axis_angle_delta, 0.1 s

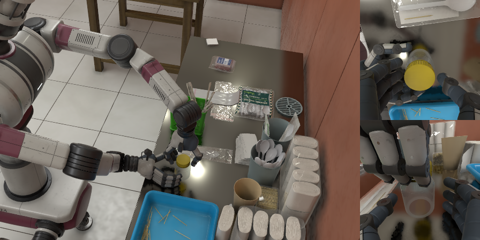R 666 23 37, 98 17 -10, 17 -99 0, 77, tips 0 -48 145, 23 47 147, 0 47 146, -23 47 146. L 686 28 92, 0 0 -100, 99 -16 0, 58, tips 0 39 145, 23 -37 146, 0 -37 147, -23 -36 146. Camera 802 -919 1272, -10 69 -72, 98 19 5

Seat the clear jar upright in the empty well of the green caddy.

right position: -3.0 -0.6 0.3; gripper: 8.2; thumb: 0.0 -0.3 0.0; index: 0.0 0.2 0.0; middle: 0.0 0.2 0.0; ring: 0.0 0.2 0.0
left position: 0.0 0.0 0.0; gripper: 5.7; thumb: 0.0 -0.1 0.0; index: 0.0 0.0 0.0; middle: 0.0 0.0 0.0; ring: 0.0 -0.1 0.0
